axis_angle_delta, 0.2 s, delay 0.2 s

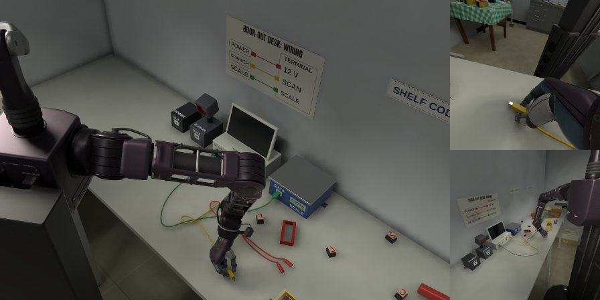R 127 -427 15, -19 -42 -89, -65 73 -20, 6, tips 12 26 105, 13 51 105, 5 37 62, -8 34 55, -18 33 50. Base. Camera -548 -509 1139, 73 11 -68, 16 -99 1

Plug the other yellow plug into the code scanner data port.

position: 0.3 -0.2 -0.1; rotation: 0.72 0.69 0.00 9.5; thumb: 0.0 0.0 0.0; index: 0.0 0.0 0.0; middle: 0.0 0.0 0.0; ring: 0.0 0.0 0.0; little: 0.0 0.0 0.0
base: 0.0 0.0 0.0
